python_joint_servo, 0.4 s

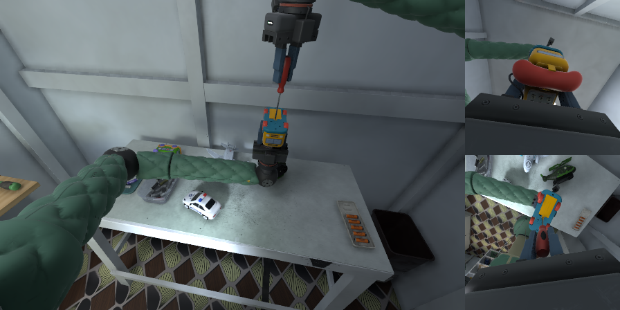R joints 108 33 -78 111 112 -103 -134, 630 -28 546, 1 2 -100, 60 -80 -1, 22. L joints 67 27 -94 106 -114 -98 99, 651 -27 396, 0 0 100, -1 100 0, 57. Torso joints 669. Base. Head 9 39. Camera 149 13 688, 76 13 -64, 16 -99 0
right.servo_j([1.885, 0.571, -1.355, 1.937, 1.947, -1.798, -2.345])
right.gripper.move(0.022)
left.servo_j([1.177, 0.470, -1.633, 1.843, -1.991, -1.703, 1.723])
left.gripper.move(0.057)
torso.move(0.669)
base.move(0.000, 0.000, 0.000)
head.move(0.164, 0.681)

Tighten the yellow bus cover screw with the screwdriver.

right.servo_j([1.948, 0.589, -1.440, 1.946, 1.975, -1.730, -1.636])
right.gripper.move(0.000)
left.servo_j([1.177, 0.470, -1.633, 1.844, -1.990, -1.703, 1.723])
left.gripper.move(0.047)
torso.move(0.670)
